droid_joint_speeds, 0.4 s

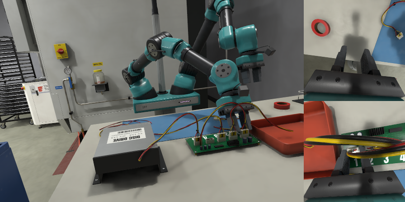R joints -25 72 59 -51 38 58, 857 101 883, 51 1 -86, 1 -100 0, 27. L joints -4 28 110 -39 34 34, 635 288 985, 26 0 -97, 2 -100 0, 36. Camera 1351 -213 1142, -96 8 -26, 12 99 -11

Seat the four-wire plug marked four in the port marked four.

[-0.03, -0.19, 0.29, -0.11, -0.04, 0.16, 0.61, -0.09, 0.23, -0.45, 0.72, 0.54, -0.13, 0.61]
